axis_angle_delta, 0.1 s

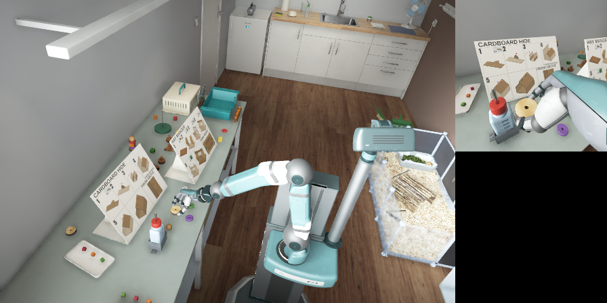R 71 -535 981, 47 -44 -77, -69 -73 0, 27, tips 15 17 124, 15 74 125, 6 45 63. Base. Camera 996 -130 2074, -78 -17 -60, -26 96 8

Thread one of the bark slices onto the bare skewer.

position: -0.1 -3.8 3.6; rotation: -0.70 -0.33 0.63 0.2; gripper: 1.2; thumb: 0.1 1.3 -0.2; index: 0.2 -1.3 -0.2; middle: 0.0 0.0 0.0
base: 0.0 0.0 0.0
